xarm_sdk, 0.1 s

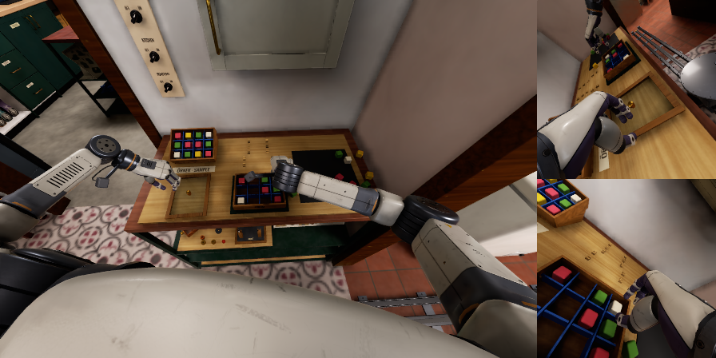R 533 69 82, 15 4 -99, 96 24 16, 17, tips 15 24 125, 15 70 126, 7 43 74, -10 41 66, -21 39 59. L 412 459 70, 0 0 -100, -32 95 0, 25, tips 14 -27 124, 24 -67 125, 7 -67 126, -10 -40 66, -21 -39 60. Base. Camera 121 14 643, 57 11 -81, 20 -98 0
right.set_servo_cartesian([533.2, 68.8, 82.3, 171.0, -0.2, 104.3])
right.set_gripper_position(149)
right.move_thumb(15.1, 24.5, 124.6)
right.move_index(15.0, 69.5, 125.6)
right.move_middle(6.7, 43.2, 74.0)
right.move_ring(-9.5, 40.6, 66.2)
right.move_little(-21.3, 39.4, 59.1)
left.set_servo_cartesian([412.1, 459.2, 69.6, -180.0, 0.2, -161.5])
left.set_gripper_position(224)
left.move_thumb(14.5, -26.7, 124.3)
left.move_index(23.7, -67.1, 125.4)
left.move_middle(6.8, -67.0, 125.6)
left.move_ring(-9.7, -39.9, 66.3)
left.move_little(-21.2, -38.8, 59.8)
base.move(0.0, 0.0, 0.0)

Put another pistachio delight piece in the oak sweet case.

right.set_servo_cartesian([544.4, 69.3, 70.5, 170.8, -0.2, 104.3])
right.set_gripper_position(148)
right.move_thumb(15.4, 23.9, 124.5)
right.move_index(14.9, 69.2, 125.6)
right.move_middle(6.6, 43.4, 73.6)
right.move_ring(-9.5, 40.6, 66.4)
right.move_little(-20.6, 39.3, 58.7)
left.set_servo_cartesian([412.0, 459.2, 69.6, -180.0, 0.2, -161.5])
left.set_gripper_position(227)
left.move_thumb(14.6, -26.5, 124.3)
left.move_index(23.7, -67.7, 125.4)
left.move_middle(6.8, -67.1, 125.6)
left.move_ring(-9.8, -39.9, 65.6)
left.move_little(-21.0, -38.7, 59.8)
